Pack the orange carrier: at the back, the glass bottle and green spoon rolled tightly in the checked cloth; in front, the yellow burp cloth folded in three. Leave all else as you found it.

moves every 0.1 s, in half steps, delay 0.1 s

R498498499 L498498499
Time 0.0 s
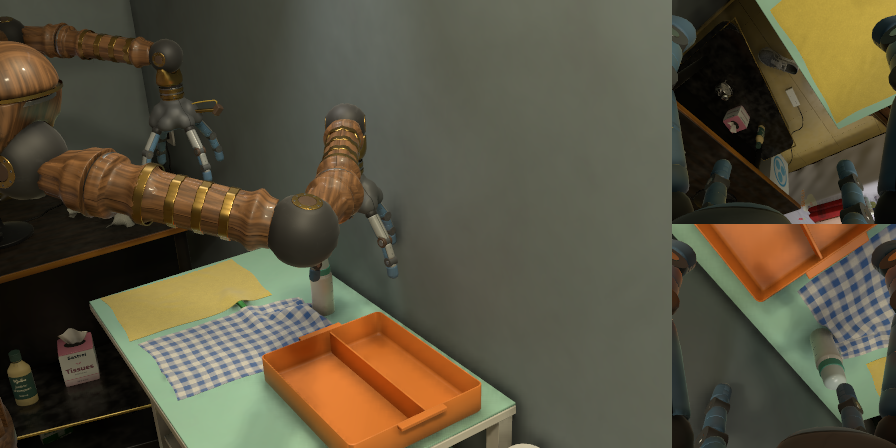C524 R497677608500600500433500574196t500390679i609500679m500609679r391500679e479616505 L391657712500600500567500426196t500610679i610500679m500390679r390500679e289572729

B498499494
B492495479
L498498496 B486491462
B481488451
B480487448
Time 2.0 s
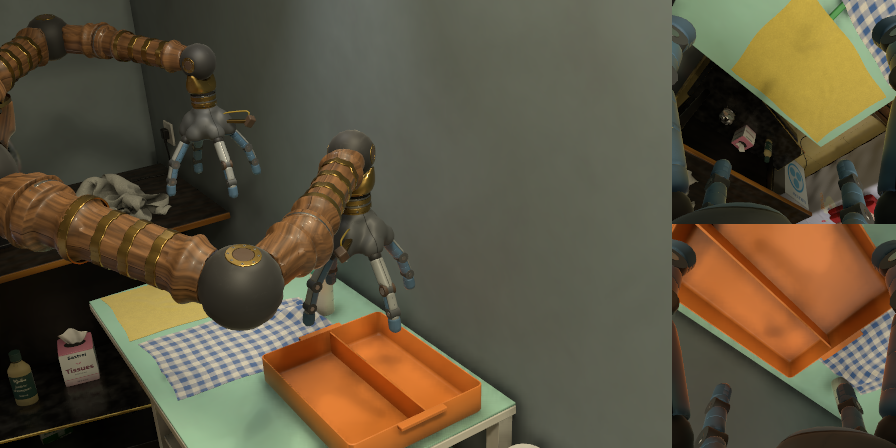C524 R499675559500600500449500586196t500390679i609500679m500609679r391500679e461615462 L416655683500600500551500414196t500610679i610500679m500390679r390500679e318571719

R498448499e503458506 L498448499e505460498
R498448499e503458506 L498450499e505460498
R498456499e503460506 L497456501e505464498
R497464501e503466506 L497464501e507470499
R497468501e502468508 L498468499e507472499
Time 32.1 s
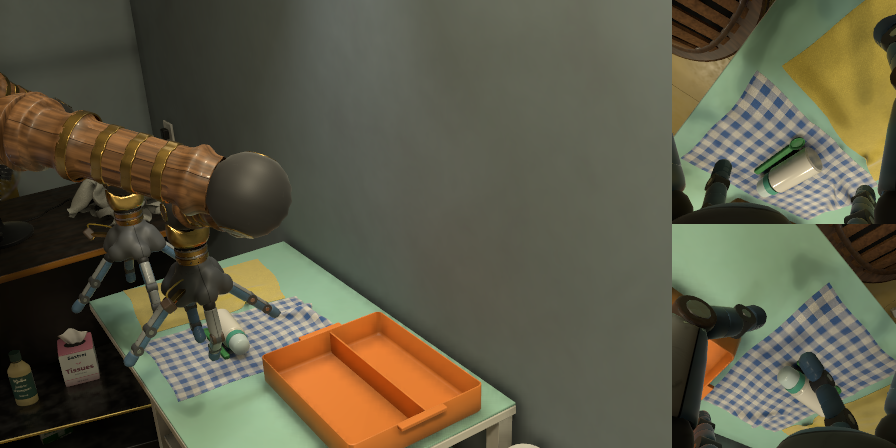C524 R424696562500600500451500587055t500463679i646500657m500537678r354500657e466589474 L379701624500600500451500587196t500610679i644500659m500391679r356500659e315619706

R485508506 L502504492500496500500t500488500m500512500
R484508505 L502504492500494500500t500492500m500511500
R484508505 L500506491500494500500t500495500m500511500
R484510505 L501506489500496500500t500495500m500511500
R484510505 L501506489500496500500t500494500m500511500
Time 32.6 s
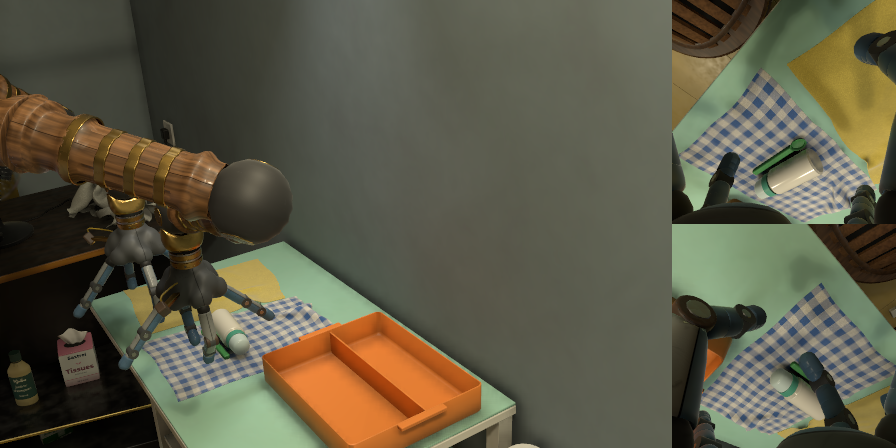C524 R421699563500600500451500587055t500463679i646500657m500537678r354500657e466592476 L379703622499600500447500585163t500593679i644500659m500410679r356500659e316621704

R484510505 L503504490500496500500t500493500m500511500
R483508507 L502504492501496498500t500492500m500512500
R484508505 L502504492501494498500t500492500m500512500
R484510505 L500506491500494500500t500492500m500512500
R484510505 L501506489500496500500t500492500m500512500
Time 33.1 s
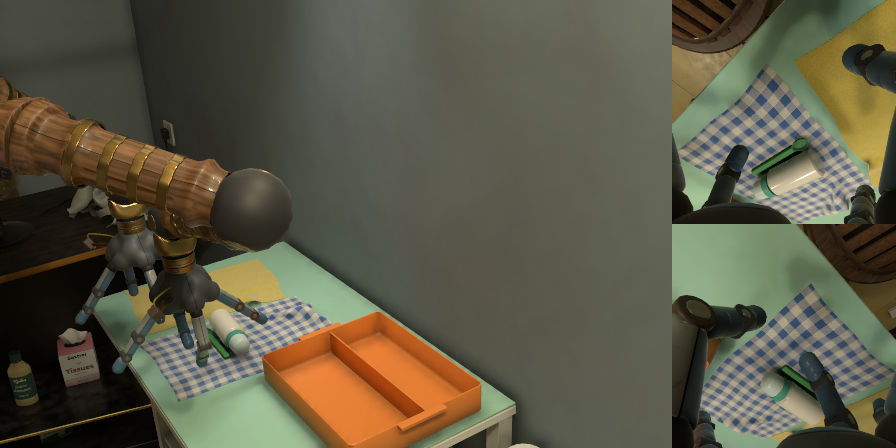C524 R417702565500600500451500587055t500463679i646500657m500537678r354500657e465596480 L380704620500600500443500582133t500581679i644500659m500428679r356500659e318624702

R484508505 L503506490500496500500t500492500m500512500
R485508506 L502504492500496500500t500492500m500512500
R485510506 L502504492500496500500t500490500m500512500
R484510505 L501506489500496500500t500488500m500513500
R484510505 L501506489500496500500t500488500m500513500
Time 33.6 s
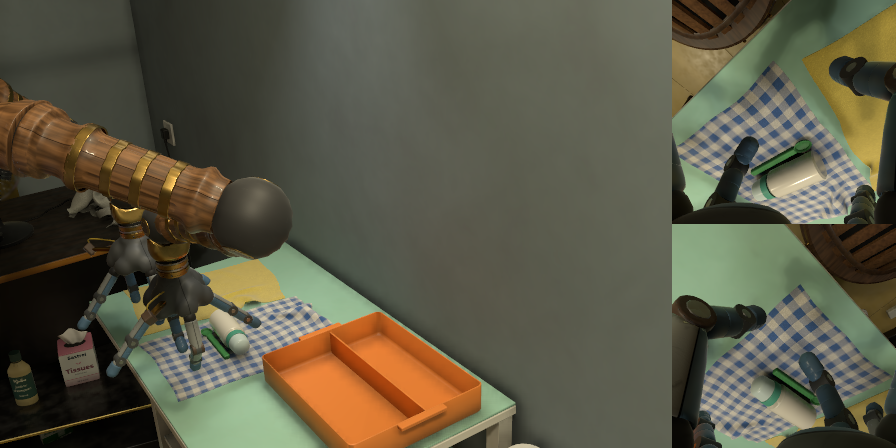C524 R413705566500600500451500587055t500463679i646500657m500537678r354500657e464600483 L382706617499600500440499580100t500567679i644500659m500447679r356500659e319627700

R484508505 L501504489499496497500t500488500m500513500
R484508505 L502504492499496497500t500488500m500506500
R483510507 L502506492500498500500t500488500m500506500
R483510507 L502506492t500488500m500504500
R484508505 L503506490t500491500m500502500
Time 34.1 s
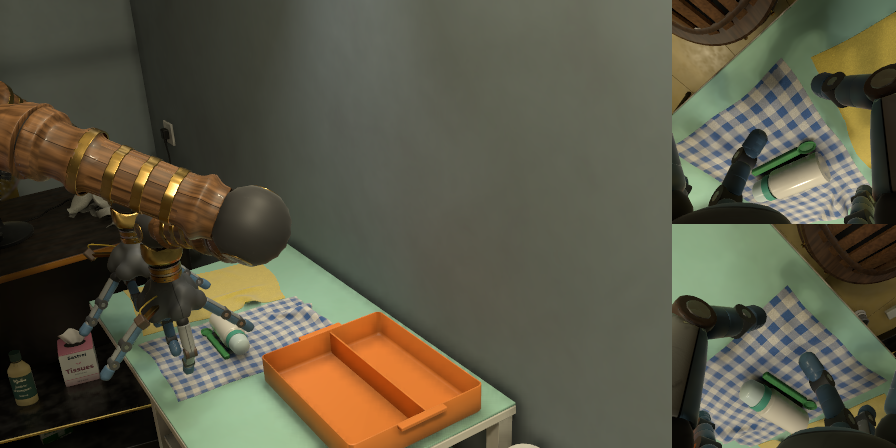C524 R409708568500600500451500587055t500463679i646500657m500537678r354500657e464604486 L382708615500600500438500578066t500547679i644500659m500461679r356500659e320629698

R487506502 L502504492t500497499i501500499m500507498r499500499
Lt500498500i502500498m500501500r498500498
Li502500498m500502499r498500498
Lt500494499i500500499m500506498r500501500
Lt500497500i502500498m500498500r498500498
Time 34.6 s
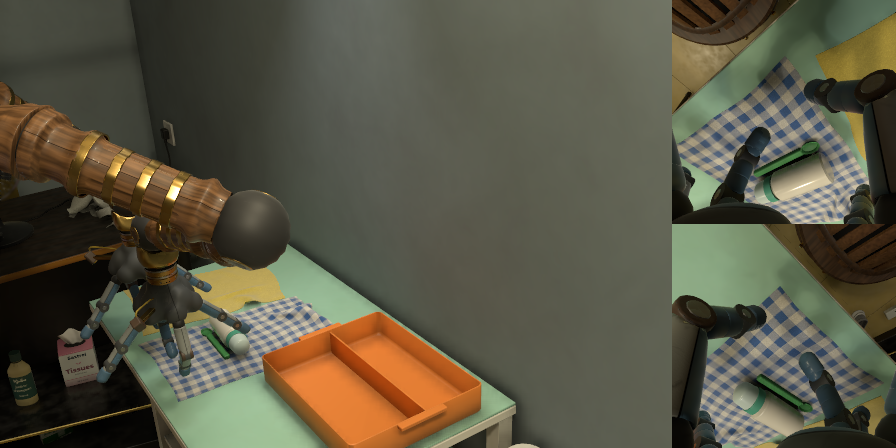C524 R407709569500600500451500587055t500463679i646500657m500537678r354500657e463607488 L383709614500600500438500578055t500539679i644500660m500465678r356500660e321630697

R501510498 L496510498i504500496m500497501r497500497
R504530497 L496530500i503500497
R506546497 L493544501i505500496r496500496
R509550496 L493548501
R506542497 L496544500
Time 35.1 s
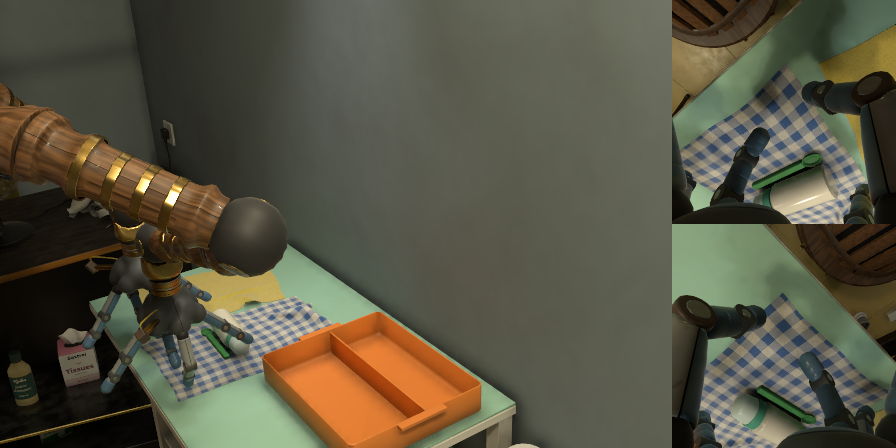C524 R408716568500600500451500587055t500463679i646500657m500537678r354500657e462609487 L382716614499600500438500578054t500537679i642500661m500464679r357500660e320632696

R502534496 L496536500
R499526497 L498524499
R498518499 L498518499
R498512499 L498512499
R498508499 L497508501
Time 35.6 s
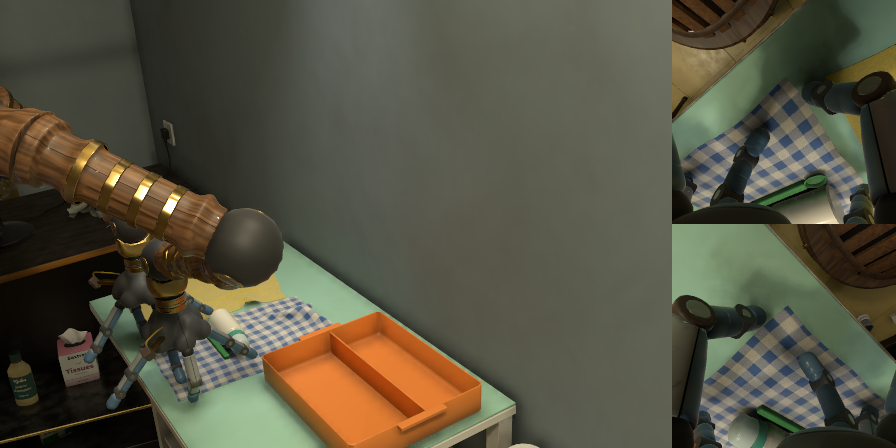C524 R409724568500600500451500587054t500463679i646500657m500537678r354500657e460613487 L382724614500600500438500578054t500537679i645500659m500464678r357500660e319634694

R498510499m500500501 L497508501
hold
Lm501499501
Rt500504499i497500503m500496499r502500502
Rt500505498i493500506m500494498r506500506
R498508499t500511496i493500506m500486495r508500506 Lt500496501i501500499m500504501r497500497
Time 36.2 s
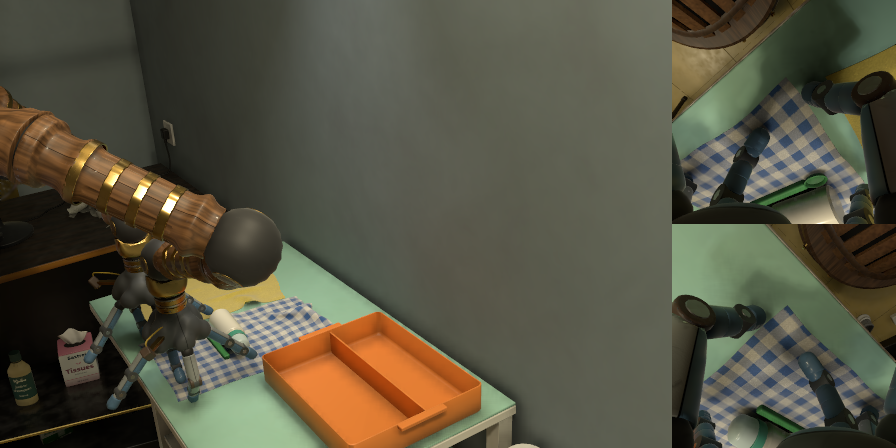C524 R409724568501600500451501587054t500463678i645500659m500536678r355500658e460613487 L382724614500600500438500578054t500537679i645500659m500464678r357500660e319634694

R498504499t500517492i493500506m500477489r507500506 L497504501t500496500
R499500497t500519491i492500506m500472486r508500506 L497502501t500495500m500499500
Rt500513494i492500506m500480489r508500506 Lt500493499r497500497
Rt500507498i494500504m500490496r508500506 Lt500495500m500499500
Rt500486510i512500490m500520514r487500490 Lt500495500
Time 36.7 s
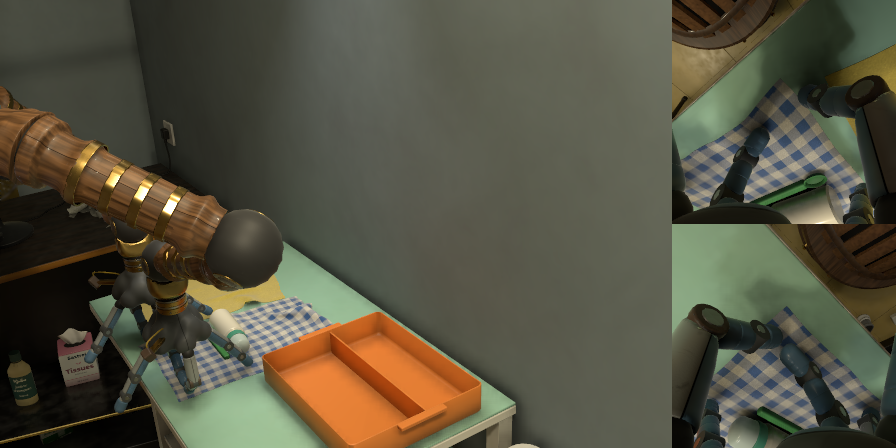C524 R409724568500600500451500587002t500486668i633500668m500507664r368500668e460613487 L382724614500600500438500578049t500532679i644500660m500463679r358500661e319634694

R497498501t500489510m500519515 L499502497t500494500
R496498503t500498507m500513511 L502504496t500494499
R496500503t500510502m500501503 L503504495t500494499
R498500499t500509501m500497501 L498500499500500500500t500493499
Rm500495500 L496498503t500495500
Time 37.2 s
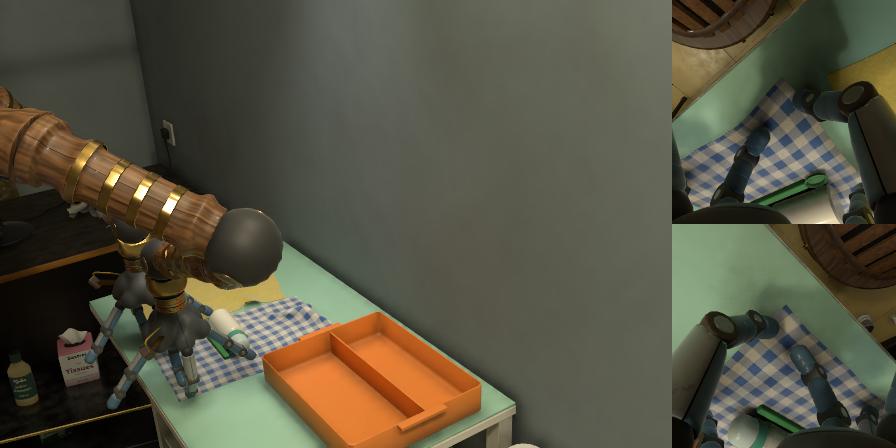C524 R409724568501600499451501587023t500481680i645500658m500523679r356500660e460613488 L382724614499600500438500578040t500524679i644500660m500465678r358500661e320634694

Rm500495500 Lt500495500m500498500
Rt500501499m500494500 Lt500495500m500499500
Rm500494499 Lt500495500
Rm500494499 Lt500495500
Rt500501500m500498499 Lt500495500
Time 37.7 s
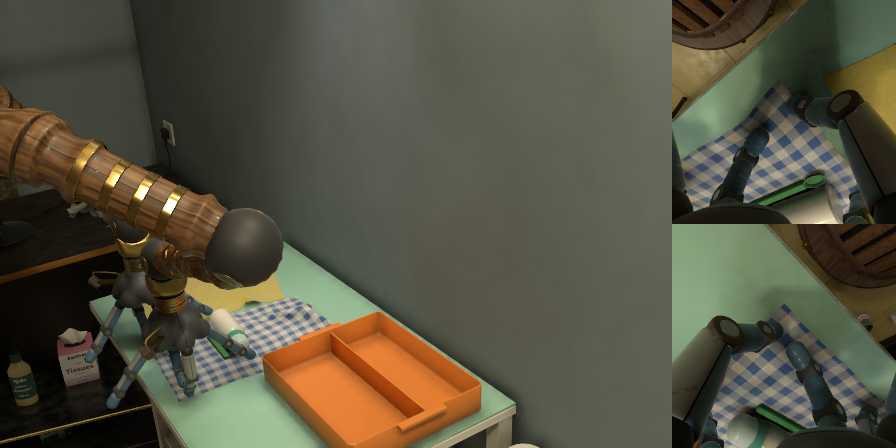C524 R409724568500600500451500587012t500485679i645500658m500517679r356500660e460613487 L382724614499600500438500578033t500516679i644500660m500463679r358500661e319634694

Rt500510495i497500503m500486492r500500499 Lt500495500
Rt500518489i492500506m500474483r504500503 Lt500495500
R493502508t500520486m500471479r507500506 L505500491t500494500
R487502520t500516489i492500506m500477483r506500505 L512502482501500498500t500494499
R489502519t500493504i500499500m501509505r501500500 L510504482t500494500
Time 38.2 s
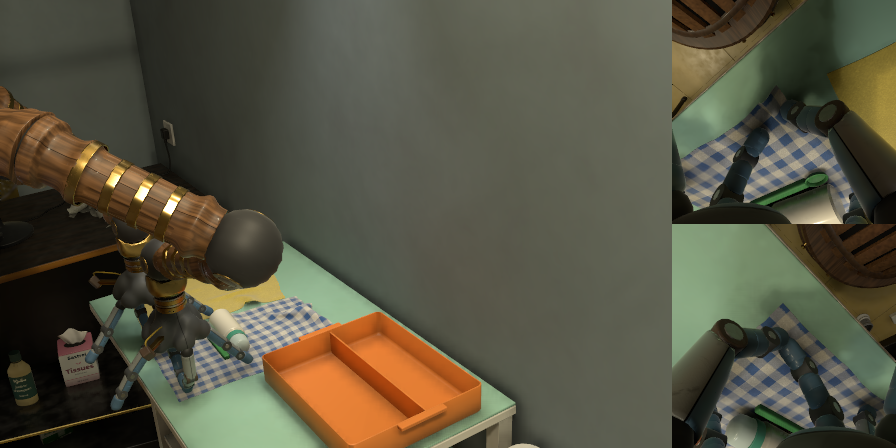C524 R408724569500600500451500587000t500493675i637500664m499506674r364500666e460614488 L383724613499600500438499578026t500508680i644500660m500463679r358500661e320634694

R495502509502500501500t500498504i509500493m501504505r489500491 L505504491t500494496m500508497r497500497
Lt500486490i498500501m500521491r500500499
Rt500501502m500499502 Lt500479485i494500505m500532484r504500503
Rt500503501m500497501 Lt500507504i497500503m500493503r501500501
Rt500504501m500496501 Lt500507504i507500494m500495503r492500493
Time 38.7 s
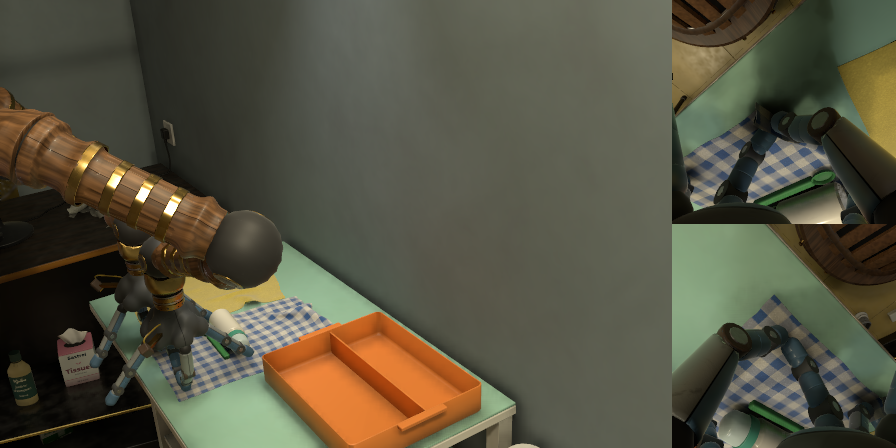C524 R407724571500600500451500587000t500492678i645500658m500510678r356500659e459615490 L384724611500600501438499578000t500496673i637500665m500477674r364500666e322636692

Rt500499500m500494502 Lt500498498i505500495m500508497r493500494
Rm500493500 Lt500484489i499500501m500524488r499500499
Rt500509495i499500501m500490493r500500499 Lt500506504i497500502m500493504
Rt500521489i494500505m500480483r503500502 Lt500506503i504500496m500495503r493500493
Rt500528483i493500506m500469473r506500505 L500498500t500497498i502500498m500508497r494500495
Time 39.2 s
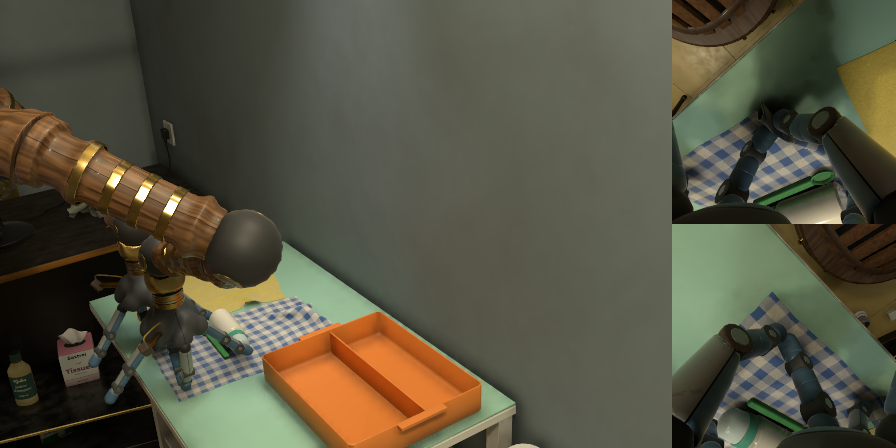C524 R407723572500600501451499587000t500491680i645500658m500505680r357500661e459615490 L384724611500600500438500578005t500500676i639500664m500476676r364500666e322636692

Rt500526483i492500506r506500505 Lt500484489i501500499m500524487r498500498
Ri492500506r505500504 Lt500482488i496500503m500525485r504500503
Ri492500506r505500503 Li494500504r506500504
Ri492500505r504500503 Li496500503r504500503
R500504496i492500505r503500502 L498496499i499500501r501500501
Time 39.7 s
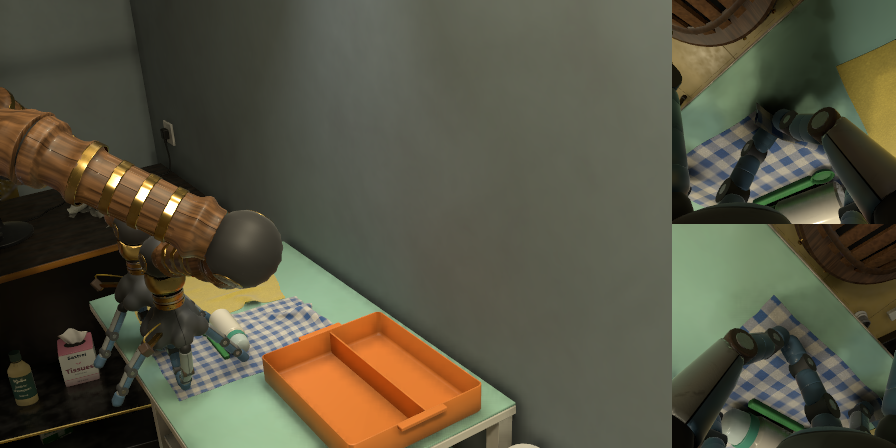C524 R407724572500600501451499587000t500494679i633500668m501507679r369500670e459615490 L384724612500600500438500578000t500498674i630500670m500479674r370500670e322636692

R500494496i492500505r504500503 L498486499i501500499r499500499
R499478497i492500505r502500501 L498472499
R498454499i493500504 L497454501i499500500r501500500
R498448499i496500502 L497448501i496500502r504500502
R498468499i498500501r503500502 L498468499i494500503r506500503
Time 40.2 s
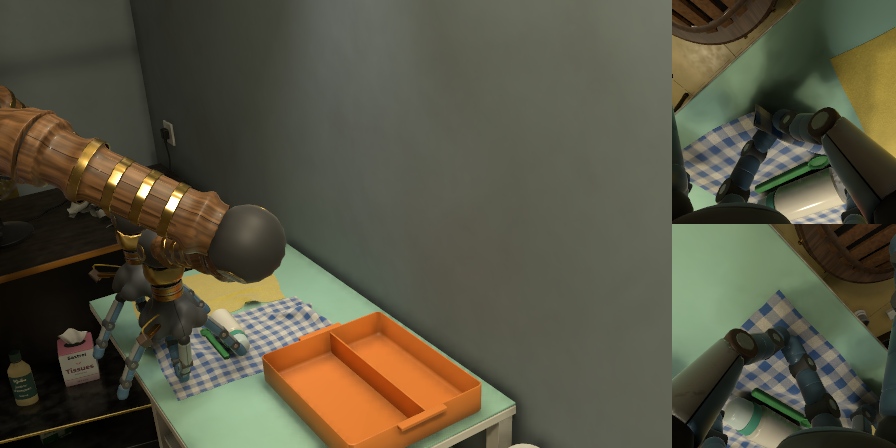C524 R407717571500600501451499587000t500495679i621500675m501507680r372500671e461612489 L384717612500600500438500578000t500498674i629500671m500479674r371500671e322634693

Rt500508495i500500499m499486492r503500501 Li493500504r507500504
Ri504500497r499500499 Li494500503r506500503
Ri506500497m499486491 Li495500503r505500503
Rt500507495i493500503m500488492r507500504 Li496500502r504500502
Rt500504497i491500504m500492495
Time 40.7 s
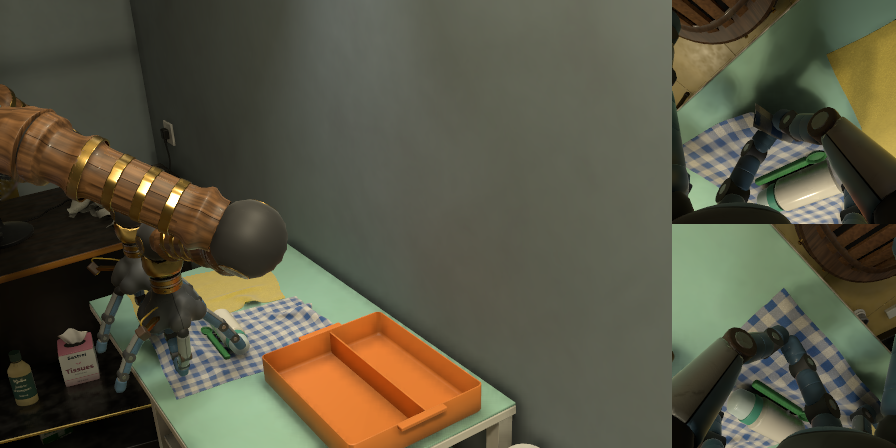C524 R407715571500600501451499587000t500494679i624500673m500508680r372500671e461610489 L384714612500600500438500578000t500498674i620500676m500479674r380500676e323633694

R497498501t500502497i493500503m500495496r507500504
Rt500502498i504500498m499496497r499500499 L496500498i499500500r501500500
Ri510500495r495500496 Li499500500r501500500
Ri511500494r492500495 Li498500500r502500500
Ri509500495r493500496
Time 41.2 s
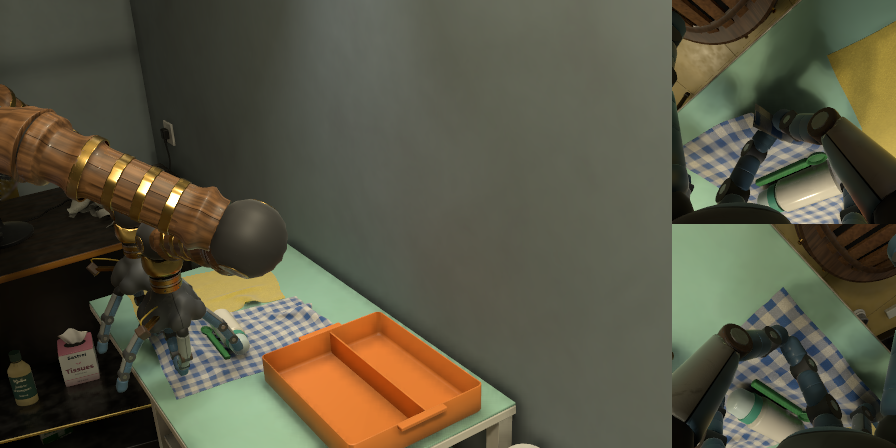C524 R407715571500600501451499587000t500492678i622500674m500508679r377500673e461611489 L384714611500600501438500578000t500498674i617500677m500479674r383500677e323633694

Ri506500497r494500497
Rt500497500i506500497m500501499r495500497
Rt500485501i510500493m500515501r490500493
Rt500476501i514500489m500525502r486500489
Rt500477501i513500490m500528501r487500490
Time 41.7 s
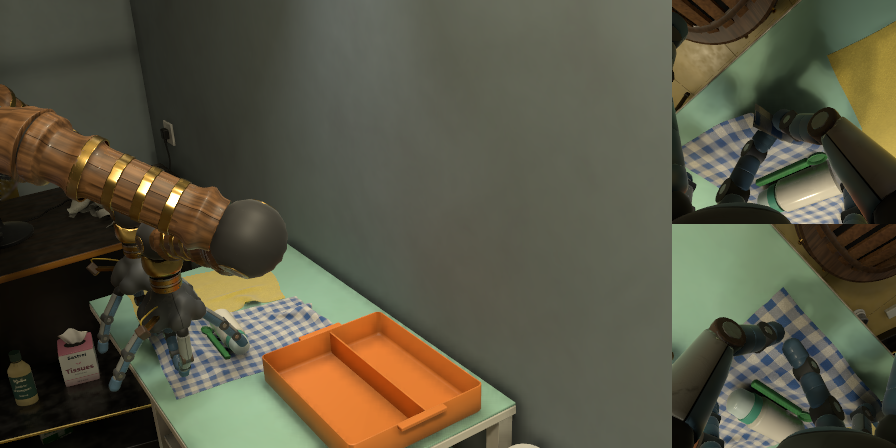C524 R407715571500600501451499587013t500483679i635500666m500515679r365500666e461611489 L384714611500600501438500578000t500498674i615500677m500479674r385500677e322633694

Rt500484500
Rt500492499m500509499
Rt500497499
hold
Rm500499500
Rt500501500
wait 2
R499518493
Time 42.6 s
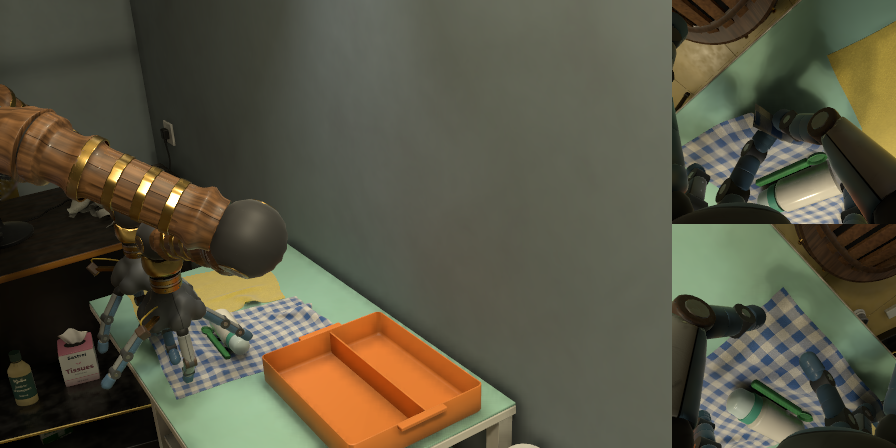C524 R407715571500600501451499587055t500463678i646500657m500537679r354500658e461611489 L384714611500600501438500578000t500498674i615500677m500479674r385500677e322633694

R502536488
R503538490
R502532496t500502500m500498500
R498522499t500504500m500495500
R497512501t500504500
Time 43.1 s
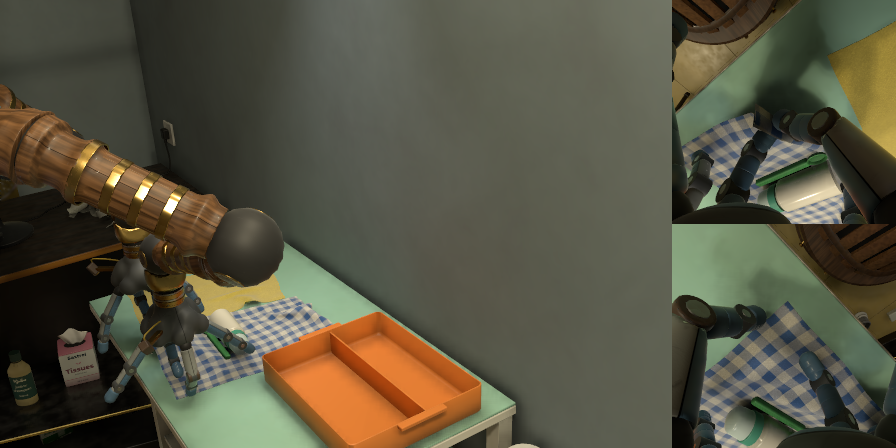C524 R408722570500600500451499587054t500464678i646500657m500537679r354500658e460614488 L384714611500600501438500578000t500498674i615500677m500479674r385500677e322633694

R497504501t500504500m500495500
Rt500504500m500495500
Rt500504500m500495500
Rt500504500m500500499
R499504497t500504500m500501499
